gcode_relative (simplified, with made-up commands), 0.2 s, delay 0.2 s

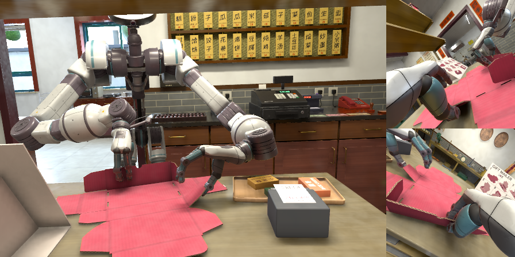R 658 -62 43, 12 -1 -99, 98 -16 11, 0, tips 18 46 153, 34 60 153, 6 68 153. L 836 142 64, 11 -63 -76, -13 75 -64, 71, tips 21 -12 153, 30 -103 155, 6 -103 154. Base. Camera 1620 1 386, -96 18 -19, 19 98 -4

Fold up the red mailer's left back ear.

T2 G91 G1 X2.9 Y-25.7 Z8.8 A3.5 B0.2 C0.0 S69.3
